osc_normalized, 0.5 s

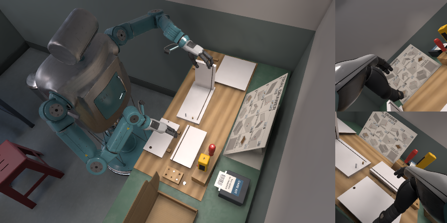R 441 -30 132, -5 18 -98, 99 10 -3, 96, tips 15 -27 114, 21 121 115, 4 122 116. L 519 305 304, 49 -9 -87, -86 15 -50, 66, tips 15 -6 125, 21 -87 125, 4 -87 125. Base. Camera 800 -429 1172, -32 42 -85, 89 45 -11

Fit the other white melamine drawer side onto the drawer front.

[-0.077, 0.070, -0.094, -0.392, -0.070, -0.132, -1.00, 0.000, 0.000, 0.000, 0.000, 0.000, 0.000, 0.000, 0.000, 0.000, 0.000, 0.000, 0.000, 0.000, 0.000, 0.000, -0.38, 0.000, 0.000, 0.000, 0.000, 0.000, 0.000, 0.000, 0.000, 0.000, 0.000, 0.000, 0.000]
